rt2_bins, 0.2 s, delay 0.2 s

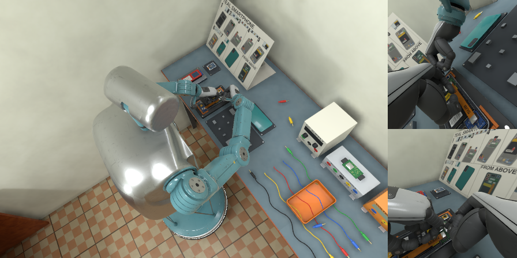R 457 218 35, -43 56 -71, 79 61 0, 0, tips 21 44 81, 17 47 124, 6 43 74. L 396 225 25, 3 -1 -100, -99 15 -4, 0, tips 18 -38 107, 19 -56 108, 6 -44 74. Base. Camera 98 -472 1224, 10 46 -88, 84 -52 -17

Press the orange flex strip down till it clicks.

0 127 129 124 128 128 128 255 128 128 128 128 128 128 128 128 128 128 128 125 128 128 132 255 128 128 128 128 128 128 128 128 128 128 128 128
